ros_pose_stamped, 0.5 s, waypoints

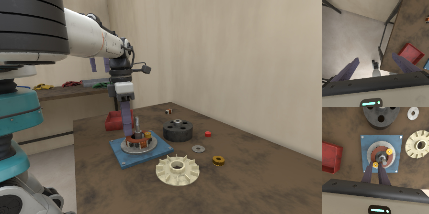R 282 -389 63, 0 0 -100, -52 -85 0, 20. L 500 80 239, 0 0 -100, 0 -100 0, 128. Base. Camera -35 -801 292, 74 61 -29, 63 -78 -5
right_pose: {position: {x: 0.2818, y: -0.3891, z: 0.0632}, orientation: {x: 0.963, y: -0.271, z: 0.000, w: 0.001}}
right_gripper: {position: 0.0195}
left_pose: {position: {x: 0.4999, y: 0.0799, z: 0.2395}, orientation: {x: 1.000, y: 0.000, z: 0.000, w: 0.001}}
left_gripper: {position: 0.1280}
base: {forward: 0.0000, left: 0.0000, turn_left: 0.000}

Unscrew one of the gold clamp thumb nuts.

right_pose: {position: {x: 0.2824, y: -0.3880, z: 0.0640}, orientation: {x: 0.907, y: -0.422, z: 0.000, w: 0.000}}
right_gripper: {position: 0.0345}
left_pose: {position: {x: 0.4997, y: 0.0796, z: 0.2395}, orientation: {x: 1.000, y: 0.000, z: 0.000, w: 0.001}}
base: {forward: -0.0001, left: -0.0001, turn_left: 0.000}
